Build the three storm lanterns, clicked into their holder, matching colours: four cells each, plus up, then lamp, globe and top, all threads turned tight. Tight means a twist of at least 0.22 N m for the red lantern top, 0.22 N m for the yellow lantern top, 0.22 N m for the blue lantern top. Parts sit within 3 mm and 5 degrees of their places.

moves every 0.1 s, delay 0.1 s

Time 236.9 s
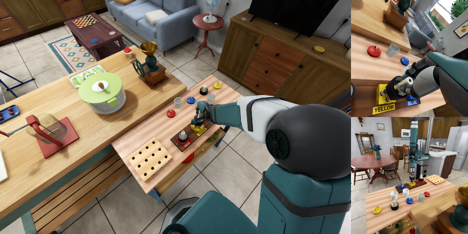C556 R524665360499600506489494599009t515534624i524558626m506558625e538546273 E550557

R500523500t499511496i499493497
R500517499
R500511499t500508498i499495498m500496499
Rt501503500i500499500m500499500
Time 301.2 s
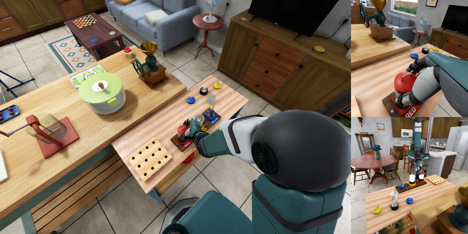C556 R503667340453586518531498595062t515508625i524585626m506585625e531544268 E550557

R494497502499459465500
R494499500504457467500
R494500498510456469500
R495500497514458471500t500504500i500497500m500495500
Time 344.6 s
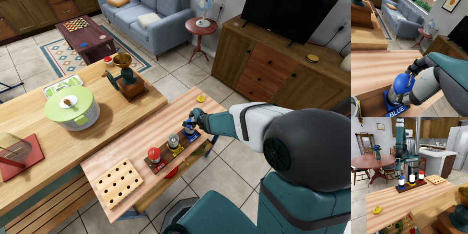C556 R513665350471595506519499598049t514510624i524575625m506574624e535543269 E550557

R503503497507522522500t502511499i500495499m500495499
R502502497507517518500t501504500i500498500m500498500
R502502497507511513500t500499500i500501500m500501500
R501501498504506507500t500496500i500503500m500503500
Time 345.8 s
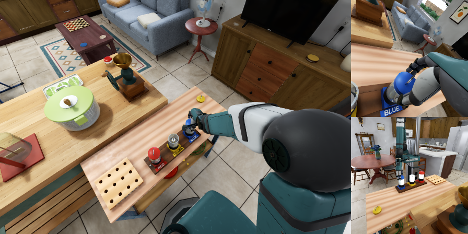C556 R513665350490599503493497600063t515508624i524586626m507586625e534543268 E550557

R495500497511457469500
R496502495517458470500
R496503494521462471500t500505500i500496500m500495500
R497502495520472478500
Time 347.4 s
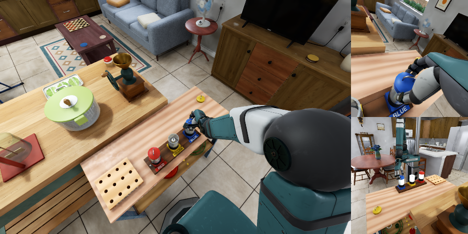C556 R513665350464592514528497596051t515514625i524579626m506580625e535543269 E550557

R503502497508517520500t500499500i500501500m500501500
R502501498505508510500t499497500i500502500m500503500
Rt500495500i500504500m500505500
hold
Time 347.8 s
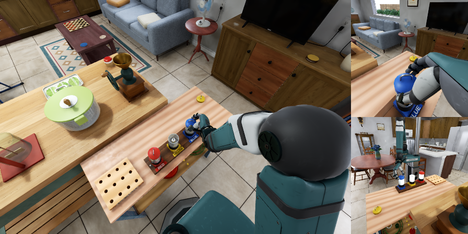C556 R513665349447579532549498587055t514512625i524582626m506582625e535546272 E550557

R500500500500500500500i500503500m500502500
R500500500499499499500
R499499501497495494500t501500500
R498498502494489486500
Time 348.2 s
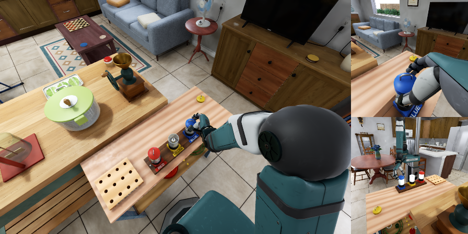C556 R513666349448580530548498588062t514508625i524585626m506585625e535546272 E550557

R496497503491477475500
R495497504490467467500
R495497503494461465500
R495498501500458466500
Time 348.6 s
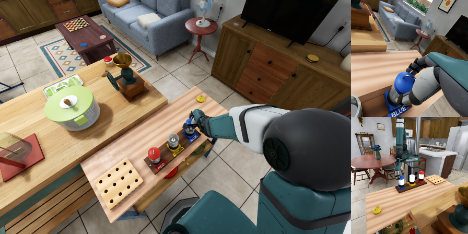C556 R513665350477597505510497599061t515508625i524585626m506585625e535544269 E550557

R494499499506456468500
R494501497511456469500
R496502495517459470500
R496502494521462472500t500504500i500496500m500495500
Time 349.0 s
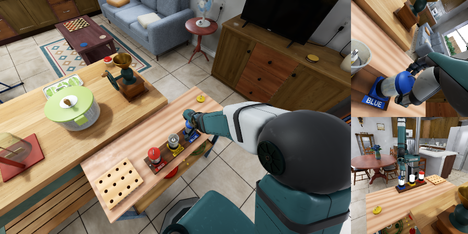C556 R512665349521596517446497584061t515508625i524585626m506585625e533543268 E550557

R498502495520472478500
R499502497514483486500t500504500i500496500
R500501499502497498500t500504500
R501499502491510508500t501521497i499491499m500490498
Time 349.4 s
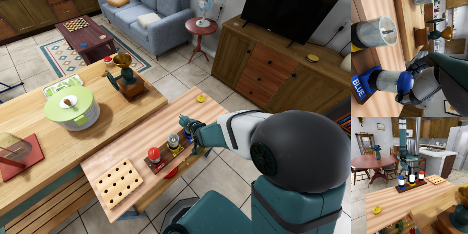C556 R512666349534580549419499559054t515512625i524581626m506581625e530544268 E550557

R502498504483523519500t503536491i498483497m500483495
R502497505479534526500t503536490i498484497m499482495
R503497505481540530500t504531492m499483496
R504497504486543531500t504522496i499488498m500487498
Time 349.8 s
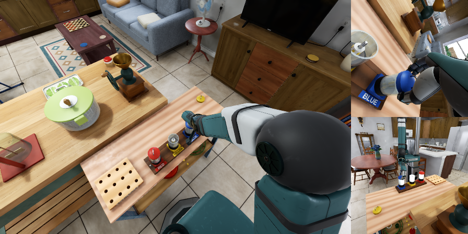C556 R512666349519597515449497586047t513516624i524578625m506578624e532543268 E550557

R505498502492544532500t504514498i499492499m500492499
R505500500497543533500t504511499i500495500m501494500
R505501498504542535500t503508499i499496500m501496500
R505502497508538536500t502506500i500497500m500497500
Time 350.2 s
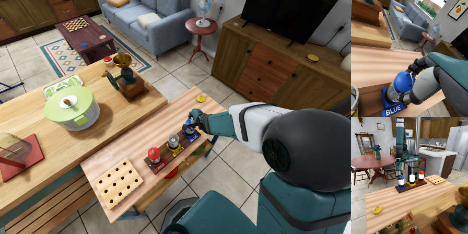C556 R513665349475597506513497599049t513514624i524578626m506578625e534543269 E550557

R503502496509528529500t501502500i500499500m500499500
R502502497508516519500t501500500i500500499m500501500
R500500499502503504500t501498500i500502500m500503500
R498499501496491490500t501496500i500504500m500504500
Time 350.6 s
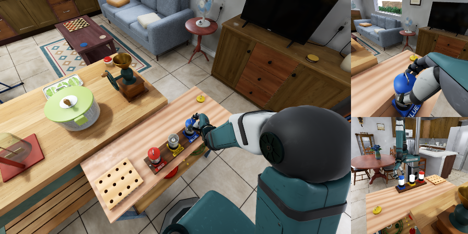C556 R513666349449581529547498588052t513512624i524580626m506579625e535545271 E550557

R496498503492478476500t502494500i500506500m500507500
R495497504491467467500t501496500i500504500m501507500
R495497503495460465500t501499500i500501500m501502500
R494498501500458466500
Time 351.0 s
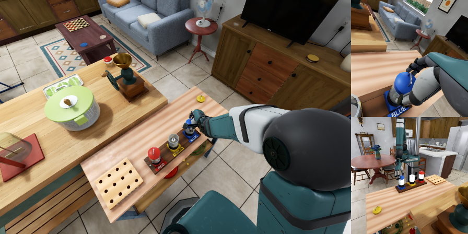C556 R513665350478597505509497600064t514507625i524585626m506587625e535544269 E550557

R494500499506457468500m500498500
R495501497511457469500
R496502495517459470500
R496502494521462471500t500505500i500496500m500495500
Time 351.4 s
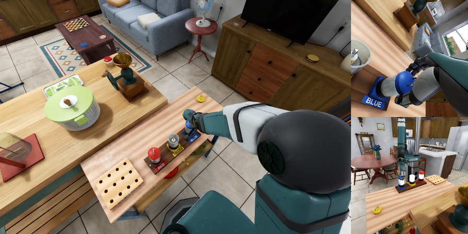C556 R512665350521596517446497584062t515508624i524585626m506585625e533543268 E550557

R497502495519472478500
R499502496514484487500i500496500m500495500
R500501499503497498500t500505500m500498500
R501499502491509508500t501522497i499490499m500490498
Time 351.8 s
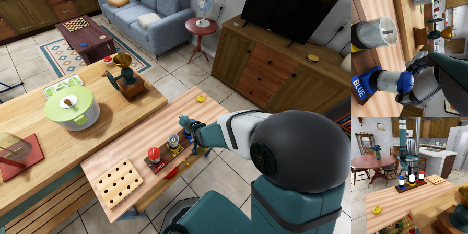C556 R512666349534580549420498560054t515512625i524581626m506581625e530544268 E550557

R502497505482523518500t503538490i498482497m499483495
R503497506478534526500t504537490i498482497m499482495
R503497506481540530500t503529494i498486498m499487497
R504498504487543531500t504520496i499491498m500491498
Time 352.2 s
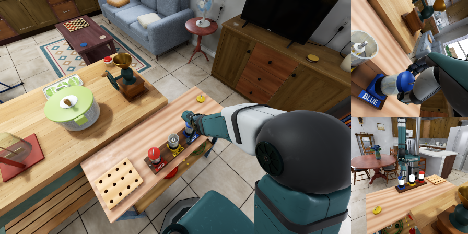C556 R512665349519597514449498586048t513516624i524579626m506579625e532543268 E550557

R505500501493544532500t504512498i499495499m500495499
R506501500497543533500t503507499i499498499m501497499
R505502498503541535500t502504500i499499500m501499500
R505503496508538536500t500502500i499499500
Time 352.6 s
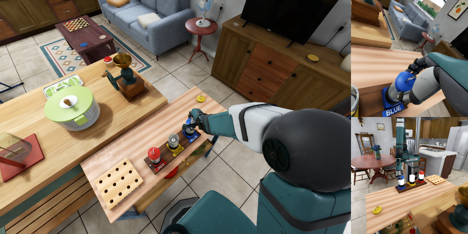C556 R513665350475597506513497599049t515515624i524579625m506579624e534543269 E550557

R505503496510528529500t500501500i500499500m500499500
R504503497508517520500t499500500i501500500m499500500
R502501499505508510500t500498500i500503500m499503500
Rt500496500i500505500m499505500
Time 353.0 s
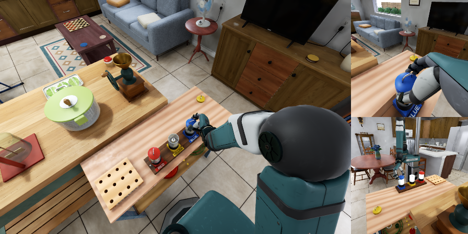C556 R513666349447579531548498587052t515514624i525580625m506580625e535546272 E550557

Rt500494500i499506500m500506500
Rt500496500i500503500m501502501
R500500500t500498500i499500500
Ri500499500
R500500500499499499500
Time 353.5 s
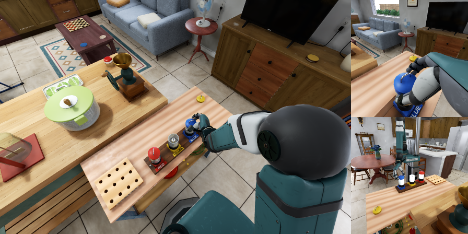C556 R513666349447579532549498587062t515508624i524586625m506585625e535546272 E550557

R499499501497495493500
R498498502494489486500
R496498503491478475500
R495497503490467467500
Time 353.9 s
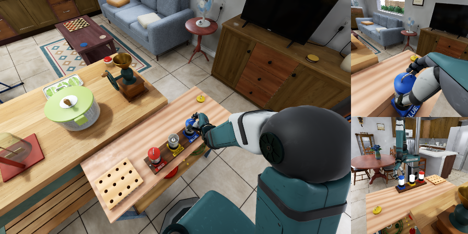C556 R513666349453585524541497591062t515508624i524585625m507585625e535545271 E550557

R495497502494461465500
R495498501500458466500
R494499499506456468500
R494501497511456469500
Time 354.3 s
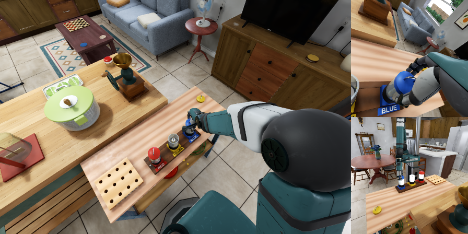C556 R513666350496600502485497599062t515508624i524585625m507584625e534544269 E550557

R496502495517458470500
R496502494521462471500t500505500i500495500m500495500
R498502495520472478500
R499502497514484487500t500505500i500495500
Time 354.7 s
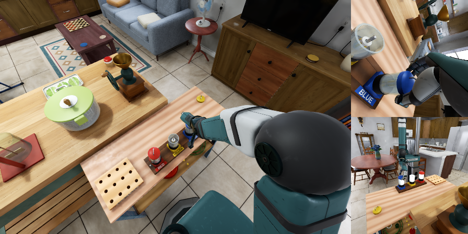C556 R512666349531589534429498570060t515509624i524584625m507583626e531543268 E550557

R500501500502498498500t500505500m500497499
R501499502491510508500t501516498i499493499m500492498
R502498504483523519500t502525495i499488498m500488497
R502497505479534526500t502521496i499490499m499490498
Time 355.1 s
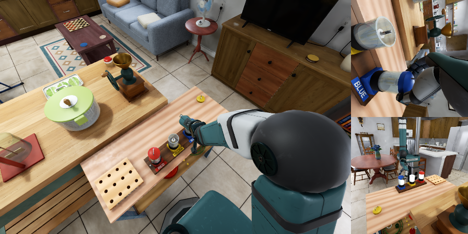C556 R512666349531587537427497568049t515515624i524579625m507579625e531544268 E550557

R503497505481540530500t502514498i499494499m499493499
R505498503486542531500t502509499i500496500m500495500
R505499501492543532500t502506500i500498500m500497500
R506501500497543533500t502504500i500499500m500498500
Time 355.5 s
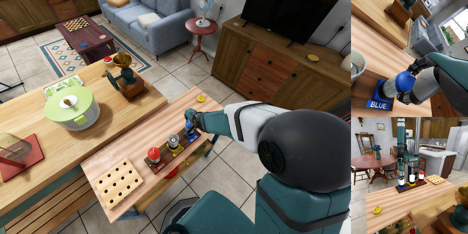C556 R512666349504600504472497596049t514515624i524579625m506579625e533544268 E550557

R506502498503541535500t502502500i500499500m500498500
R506503496508537535500t501502500m500499500
R505503496509528529500t500501500i500499500
R503502497508516519500t499499500i500501500m500501500
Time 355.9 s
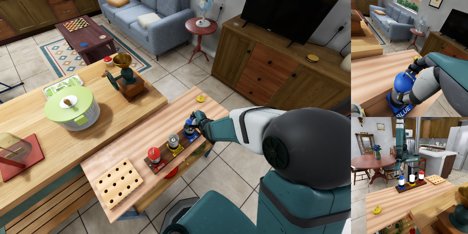C556 R513666349459589518534497594051t515514624i524580626m507580625e535544270 E550557

R501500500502503503500t500497500i500503500m500503500
R499499502495491489500t500496500i500505500m500505500
R496498503491478476500t500496500
R495497503491467467500m500502500
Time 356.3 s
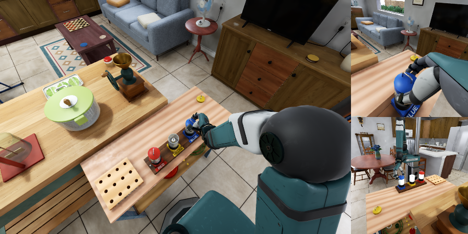C556 R513666349453585524541498591057t514511624i524583626m507583625e535545271 E550557

R495497503495460465500t501499500
R494498501499457466500
R494499499505457468500
R495500497511457469500
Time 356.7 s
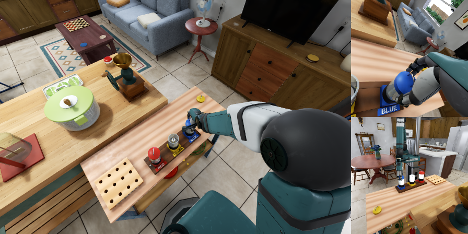C556 R512666350501600503476497597061t515509624i524585626m507585625e533544268 E550557

R496502495517458470500
R496503494521462471500t500505500i500496500m500495500
R497502495520472478500
R499501497515484487500i500496500
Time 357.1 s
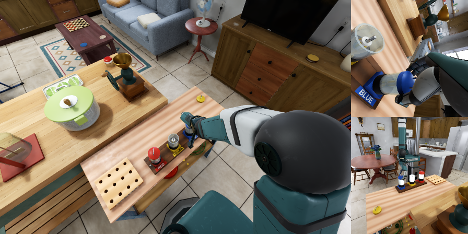C556 R512666349530589534429498570059t515510624i524584626m507584625e531544268 E550557

R500501499503497498500t500505500
R501499502491509508500t501519497i499492499m500492498
R502498504482523518500t503532493i499485498m499485496
R503497505478534526500t503529493
